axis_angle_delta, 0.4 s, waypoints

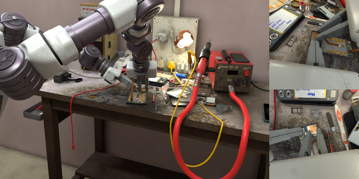R 634 -318 10, 45 7 -89, 29 -96 6, 16. L 636 -286 11, 24 -81 -54, -96 -28 0, 0. Camera -457 -720 462, 86 35 -36, 38 -92 2

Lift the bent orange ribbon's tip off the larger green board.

right position: 0.1 -0.1 -0.9; rotation: 0.90 -0.01 -0.43 0.1
left position: 0.0 0.0 -1.3; rotation: 0.89 0.45 0.08 1.3
